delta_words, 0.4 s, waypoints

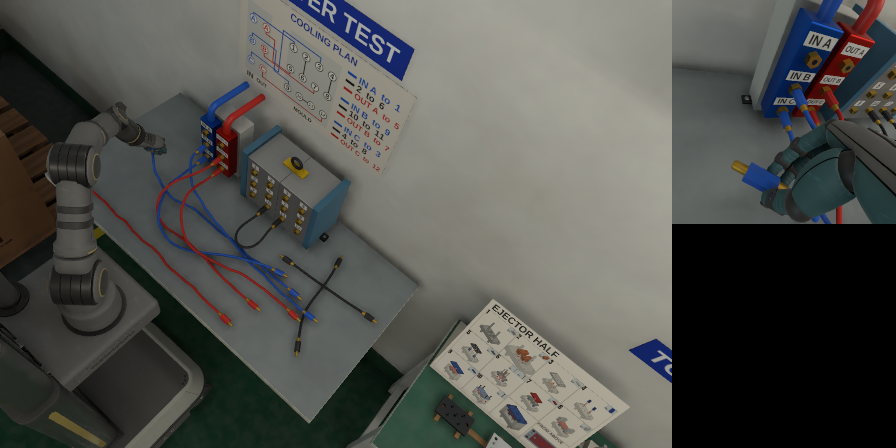R -328 1258 970, -20 94 27, 98 18 9, 10, tips 12 27 104, 19 50 106, 4 49 105. Base. Camera 1392, 17 84 51, 98 -19 0

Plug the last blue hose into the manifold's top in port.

R right 62 up 35 near 26 tipaway 2 cw 31 tipleft 10 close 10t503522491i498485494m500492496 B500500500
